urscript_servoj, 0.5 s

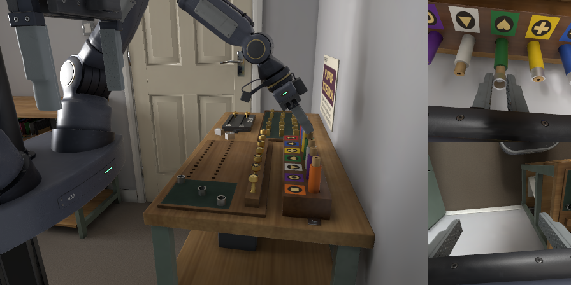R joints -23 2 -16 101 -20 80 11, 377 -252 1091, 0 0 -100, 0 100 0, 110. L joints -22 44 -28 87 -5 20 5, 652 194 932, 55 0 -84, -1 100 0, 18. Torso joints 499. Base. Camera 589 -552 1136, -21 92 -32, 98 21 -3
servoj([-0.4024, 0.0428, -0.2738, 1.7599, -0.3417, 1.3977, 0.1991]) # right
rq_move(0) # right
servoj([-0.3786, 0.7706, -0.4819, 1.5123, -0.0857, 0.3459, 0.0913]) # left
rq_move(213) # left
set_torso([0.499])
set_base([0.000, 0.000, 0.0000])

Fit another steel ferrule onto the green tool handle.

servoj([-0.3099, 0.8648, -0.4360, 1.2340, -0.0356, 0.7674, 0.0413]) # left
rq_move(231) # left
set_base([0.000, 0.000, -0.0001])
